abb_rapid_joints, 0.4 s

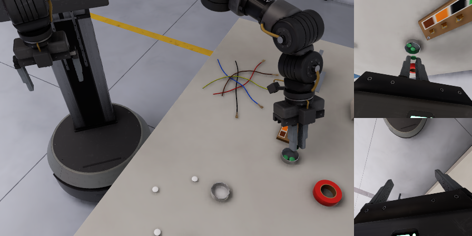R joints 118 1 -107 102 -67 24 -168, 457 -5 185, 0 0 -100, 0 100 0, 110. L joints 85 34 -90 18 -62 8 76, 733 548 59, 42 0 -91, 0 100 0, 14. Torso joints 727. Camera 1111 126 716, -63 18 -75, 28 96 -1
T_ROB_R: MoveAbsJ [118.2,0.6,-107.2,102.3,-67.4,24.0,-167.8], vmax, fine, tool0;
T_ROB_R: g_MoveTo 110.0;
T_ROB_L: MoveAbsJ [85.4,33.6,-89.6,17.5,-61.5,7.6,75.9], vmax, fine, tool0;
T_ROB_L: g_MoveTo 13.9;
Set_torso [726.9];

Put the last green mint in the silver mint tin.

T_ROB_R: MoveAbsJ [118.2,0.4,-107.2,102.2,-67.5,24.1,-167.8], vmax, fine, tool0;
T_ROB_L: MoveAbsJ [82.8,37.0,-84.7,24.1,-60.8,2.8,76.8], vmax, fine, tool0;
T_ROB_L: g_MoveTo 10.1;
